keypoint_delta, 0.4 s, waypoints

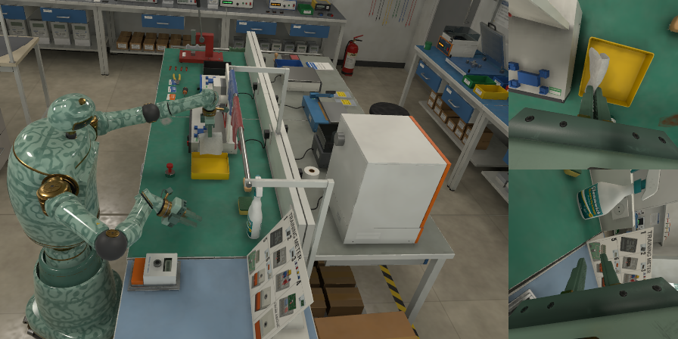R -116 1138 1214, 86 50 11, 50 -87 4, 27. L -118 1132 1854, 5 100 5, 11 5 -99, 4. Base. Camera 2107, 6 58 81, 100 -9 0

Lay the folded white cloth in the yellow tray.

R500500500 L502536501500501499499500508 B500500500
